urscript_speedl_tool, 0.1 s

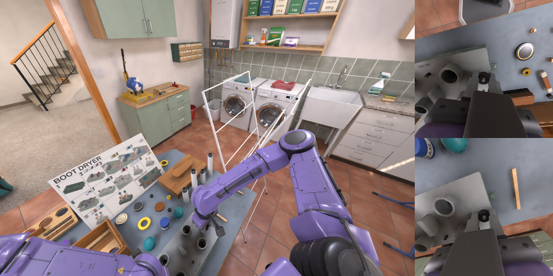R -8 660 268, 0 100 0, 70 0 72, 25. L -148 659 72, 1 100 1, -86 1 -52, 25. Base. Camera 743, 0 59 80, 100 0 0

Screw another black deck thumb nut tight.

speedl(in_tool([0.000, 0.000, 0.000, 0.00, 0.00, 1.02]), a=5) # right
rq_move(254) # right
speedl(in_tool([0.000, 0.000, 0.000, 0.00, 0.01, 1.04]), a=5) # left
rq_move(254) # left
set_base([0.000, 0.000, 0.00])
